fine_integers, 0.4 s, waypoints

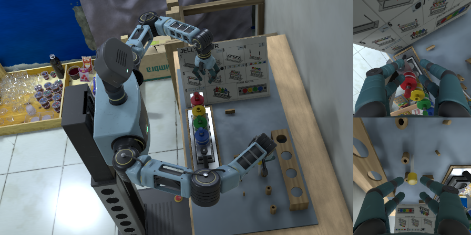R 541 -100 140, 1 38 -93, -100 1 -1, 31, tips 18 -24 131, 19 23 131, -19 24 131, -19 -24 131. L 386 283 240, 0 0 -100, 86 -51 0, 29, tips 19 23 131, 19 -23 131, -19 -22 131, -19 23 131. Base. Camera 335 -988 1601, -6 62 -79, 99 -8 -14
54058,-10011,13989,-20000,20148,3829,3086,1846,-2374,13060,1857,2332,13095,-1857,2370,13083,-1857,-2369,13077,38592,28292,23953,-27229,-15584,22,2919,1870,2257,13086,1857,-2282,13103,-1857,-2224,13073,-1857,2262,13092,0,0,0

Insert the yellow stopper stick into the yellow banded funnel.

54071,-9983,13733,-19995,20148,3812,2382,1846,-1874,13060,1857,1732,13095,-1857,1870,13082,-1857,-1870,13077,38598,28283,23952,-27232,-15587,21,2934,1864,2320,13083,1857,-2257,13096,-1857,-2242,13072,-1857,2245,13092,-1,4,0
